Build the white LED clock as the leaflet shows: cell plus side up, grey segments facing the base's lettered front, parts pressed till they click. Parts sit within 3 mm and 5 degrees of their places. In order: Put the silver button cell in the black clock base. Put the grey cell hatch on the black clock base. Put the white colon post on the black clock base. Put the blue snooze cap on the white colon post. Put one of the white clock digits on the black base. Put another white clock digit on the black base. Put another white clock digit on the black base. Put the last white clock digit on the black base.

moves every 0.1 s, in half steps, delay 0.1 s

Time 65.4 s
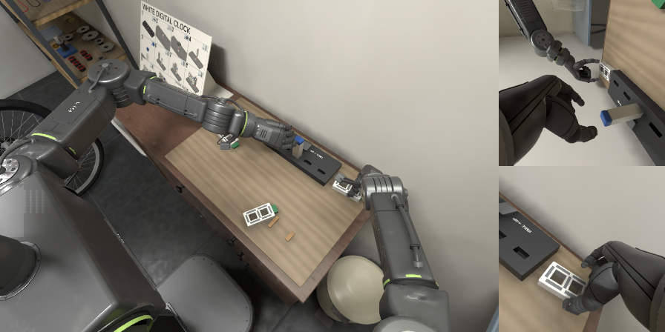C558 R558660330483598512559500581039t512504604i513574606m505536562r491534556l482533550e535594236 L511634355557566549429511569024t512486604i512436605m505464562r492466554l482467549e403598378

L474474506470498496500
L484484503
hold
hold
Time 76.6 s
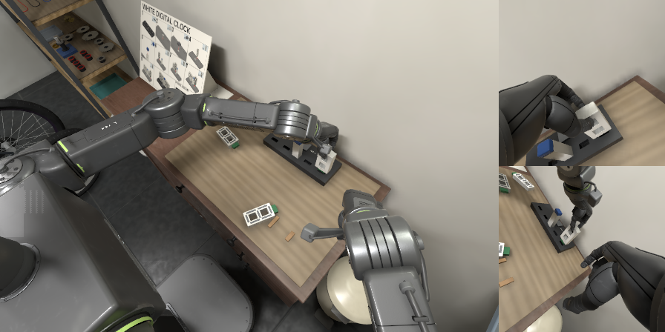C558 R534621292499600501534500594038t512505605i513574606m505536562r492534556l482533550e527586195 L539640345517597485429501429007t513474604i513447605m505463553r491465547l482466543e440603354

R498498498
hold
hold
hold
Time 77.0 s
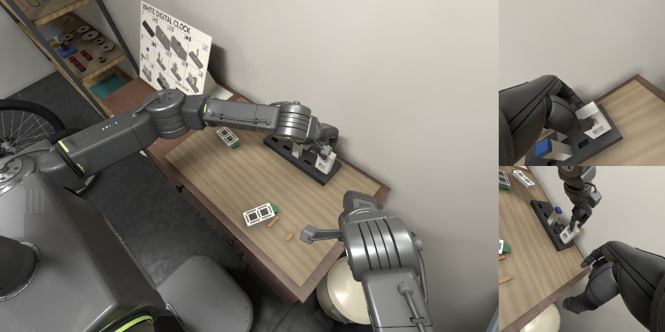C558 R534621291500600500533500594038t512505605i513574606m505536562r492534556l482533550e526586195 L539641345517597485429501429007t513474604i513447605m505463553r491465547l482466543e440603354

R496498502 L496498502
L494498502
hold
R496498500 L496498500
hold
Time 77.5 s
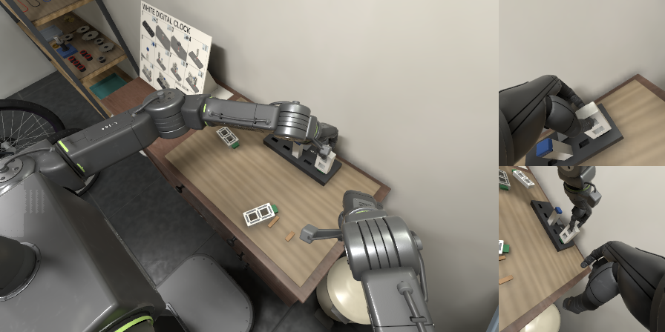C558 R534621292500600500533500594038t512505605i513574606m505536562r492534556l482533550e526586195 L538640345517597485429501429007t513474604i513447605m505463553r491465547l482466543e440603354

hold
L496502500500498498500
L496506498502498498500
L496508498
L498506498
